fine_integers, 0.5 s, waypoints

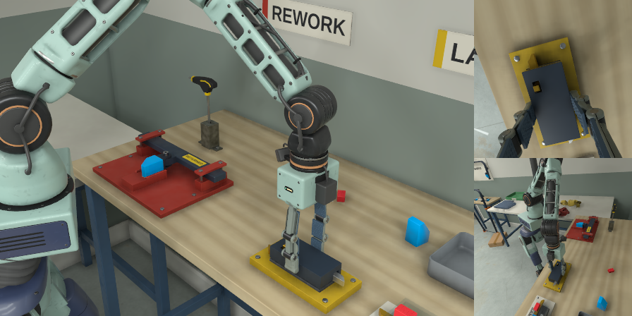R 494 -184 54, 1 -1 -100, 90 44 1, 56. Base. Camera 152 -938 667, 24 86 -45, 96 -28 -1
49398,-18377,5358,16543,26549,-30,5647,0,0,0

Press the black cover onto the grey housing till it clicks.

49389,-18371,4521,16550,26543,-29,4736,-18,10,0
